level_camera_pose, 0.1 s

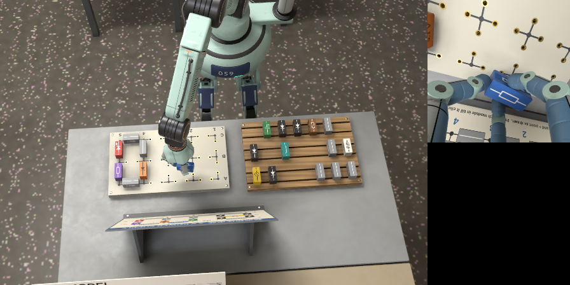R -119 1583 751, 1 100 1, 99 -1 -15, 24, tips 0 -19 146, 18 10 146, -18 10 146. Base. Camera 2478, -1 89 46, 100 1 0
R470896438501600501599499485024t500500500i500500500m500500500 B500500500

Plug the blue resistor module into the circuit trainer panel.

R456897434500600501600500502010t500506497i491495496m510496496
